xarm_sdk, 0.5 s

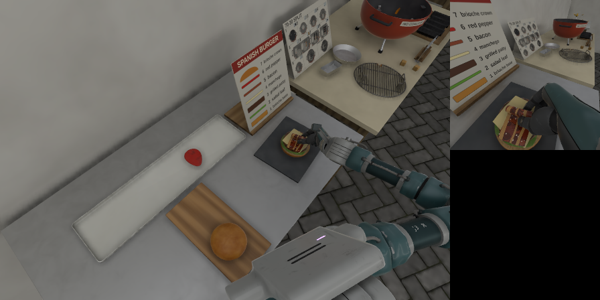R 363 -542 72, 53 19 -82, 35 -94 1, 0, tips 14 43 125, 15 60 126, 6 43 73, -10 41 64, -21 40 58. Base. Camera 127 94 878, 40 -40 -83, -66 -75 4
arm.set_servo_cartesian([363.4, -541.8, 72.3, 179.5, -34.6, 20.6])
arm.set_gripper_position(0)
arm.move_thumb(14.4, 42.8, 124.8)
arm.move_index(15.4, 60.4, 125.8)
arm.move_middle(6.4, 43.4, 72.9)
arm.move_ring(-9.5, 40.8, 64.3)
arm.move_little(-21.0, 39.7, 58.2)
base.move(0.0, 0.0, 0.0)

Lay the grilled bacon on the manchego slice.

arm.set_servo_cartesian([364.9, -545.4, 73.6, 179.6, -34.6, 20.6])
arm.set_gripper_position(240)
arm.move_thumb(15.1, 16.5, 124.0)
arm.move_index(15.5, 76.9, 124.8)
arm.move_middle(6.4, 43.5, 73.0)
arm.move_ring(-9.5, 39.7, 66.1)
arm.move_little(-21.1, 38.7, 59.7)
